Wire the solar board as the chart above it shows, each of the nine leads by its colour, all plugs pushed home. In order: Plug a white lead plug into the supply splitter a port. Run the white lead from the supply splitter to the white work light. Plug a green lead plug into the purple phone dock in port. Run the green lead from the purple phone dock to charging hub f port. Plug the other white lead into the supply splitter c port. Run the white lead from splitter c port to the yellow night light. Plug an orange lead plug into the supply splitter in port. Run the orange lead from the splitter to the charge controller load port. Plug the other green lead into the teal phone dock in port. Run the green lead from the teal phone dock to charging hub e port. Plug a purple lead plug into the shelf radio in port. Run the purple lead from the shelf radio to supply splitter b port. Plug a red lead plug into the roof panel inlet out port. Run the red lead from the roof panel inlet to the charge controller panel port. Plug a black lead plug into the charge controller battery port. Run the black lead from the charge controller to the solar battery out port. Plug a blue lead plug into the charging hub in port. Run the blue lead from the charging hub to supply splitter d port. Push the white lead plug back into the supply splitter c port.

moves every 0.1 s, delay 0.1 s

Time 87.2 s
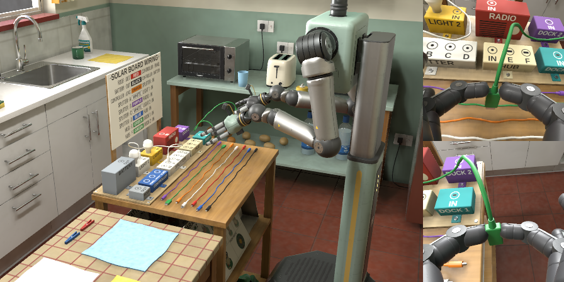C522 R526703840418550529533500594010t500486627i523577645m500513630r477577645e661681802 L500702774423550539541492591010t500515630i523422645m500488631r477422645e607681688

L477495530501506489500t500491494m500513492e462507523
L474496535498504489500t500490493m500515491e458506535
L474499536495502491500t500488492m500517489e459503541
L475502538495500495500t500487492m500519488e459499540
L477506536495497499500t500486490m500520486
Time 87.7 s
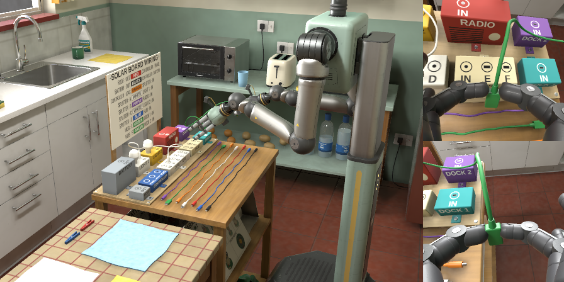C522 R525703841418550529533500594010t500486627i523577645m500513630r477577645e661682802 L486701792436563543546486588010t500515630i523422645m500488630r477422645e586684702

L481509532496495505500
L485511527498495510500
L489512520500495512500
L493511514501495514500
L496510511502495515500
